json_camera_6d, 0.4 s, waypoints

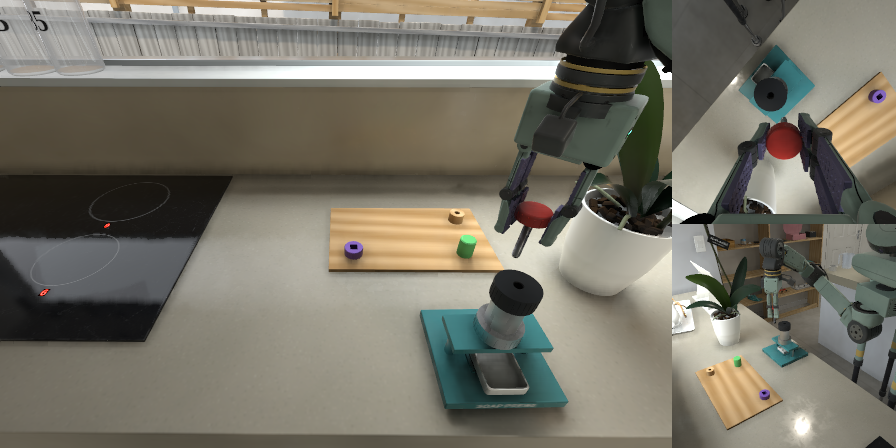R 232 -3 383, 0 80 60, -70 -43 57, 35. Base. Head 16 37. Camera 454, 0 -80 -61
{"arm": {"position": [0.232, -0.003, 0.383], "rotation": [-0.715, 0.424, -0.557, -0.699, -0.429, 0.572], "gripper": 0.035}, "base": [0.000, 0.000, 0.000], "head": [0.278, 0.651]}

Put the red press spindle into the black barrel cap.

{"arm": {"position": [0.225, 0.013, 0.364], "rotation": [-0.718, 0.421, -0.555, -0.696, -0.430, 0.575], "gripper": 0.000}, "base": [0.000, 0.000, 0.000], "head": [0.277, 0.650]}
